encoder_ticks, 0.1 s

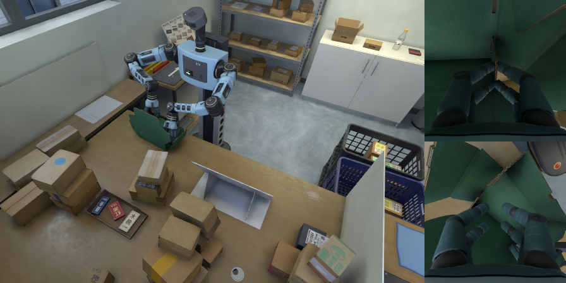R joints 73 51 -88 125 61 -80 -63, 422 -142 128, 24 4 -97, -72 67 -15, 20, tips 19 -18 131, 19 19 131, -19 18 130, -19 -18 130. L joints 77 18 -109 101 38 -83 11, 491 51 68, 56 17 -81, -12 98 12, 0, tips 19 7 130, 19 -7 130, -19 -6 130, -19 4 130. Torso joints 687. Base. Camera 1253 863 1186, -59 -37 -72, -55 83 3
2874,2634,1044,3466,2745,1133,1331,20,19,-18,131,19,19,131,-19,18,130,-19,-18,130,2926,2256,809,3200,2481,1109,2176,0,19,7,130,19,-7,130,-19,-6,130,-19,4,130,687,0,0,2048

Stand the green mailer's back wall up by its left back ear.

2863,2689,1058,3534,2703,1109,1485,23,19,-19,131,19,20,131,-19,19,131,-19,-19,131,2923,2254,808,3192,2486,1115,2171,0,18,-8,123,19,15,118,-19,15,117,-19,-17,117,687,0,0,2048
